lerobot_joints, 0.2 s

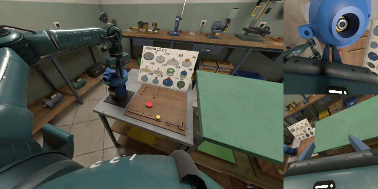R joints 104 120 -37 111 -63 93 10, 214 -502 483, 86 4 -50, -3 -99 -14, 110. L joints 112 52 -107 90 -76 90 100, 497 300 210, 0 -1 -100, 90 -44 0, 9. Torso joints 322. Base. Head 20 42. Camera 107 29 496, 69 26 -68, 35 -94 0
{"right_j1.pos": 104.1, "right_j2.pos": 120.4, "right_j3.pos": -36.5, "right_j4.pos": 111.3, "right_j5.pos": -63.4, "right_j6.pos": 92.8, "right_j7.pos": 10.1, "right_grip.pos": 100, "left_j1.pos": 112.4, "left_j2.pos": 51.9, "left_j3.pos": -107.4, "left_j4.pos": 89.8, "left_j5.pos": -76.1, "left_j6.pos": 90.4, "left_j7.pos": 99.7, "left_grip.pos": 8, "t1.pos": 322.1, "forward.pos": 0.0, "left.pos": 0.0, "turn_left.pos": 0.0, "pan.pos": 20.3, "tilt.pos": 42.5}

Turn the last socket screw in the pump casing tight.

{"right_j1.pos": 104.0, "right_j2.pos": 120.3, "right_j3.pos": -36.3, "right_j4.pos": 111.2, "right_j5.pos": -63.4, "right_j6.pos": 92.9, "right_j7.pos": 10.2, "right_grip.pos": 100, "left_j1.pos": 112.2, "left_j2.pos": 52.8, "left_j3.pos": -106.7, "left_j4.pos": 90.3, "left_j5.pos": -76.1, "left_j6.pos": 90.8, "left_j7.pos": 70.6, "left_grip.pos": 0, "t1.pos": 321.3, "forward.pos": 0.0, "left.pos": 0.2, "turn_left.pos": 0.0, "pan.pos": 20.2, "tilt.pos": 42.4}
